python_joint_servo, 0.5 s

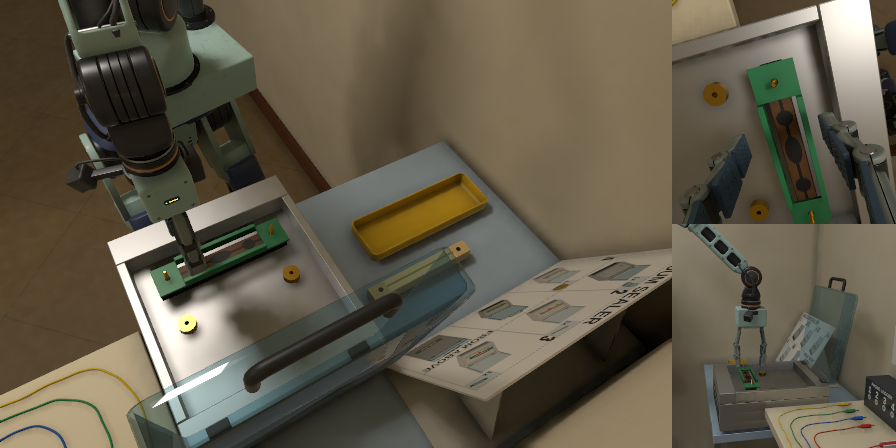R joints 44 15 24 120 -8 47 -97, 393 -152 203, 0 1 -100, -99 15 0, 66. Torso joints 364. Base. Camera 820 -252 805, -43 39 -81, 63 77 4
arm.servo_j([0.775, 0.258, 0.419, 2.097, -0.134, 0.816, -1.697])
arm.gripper.move(0.066)
torso.move(0.364)
base.move(0.000, 0.000, 0.000)

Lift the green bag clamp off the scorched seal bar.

arm.servo_j([0.662, 0.317, 0.420, 2.158, -0.195, 0.708, -1.530])
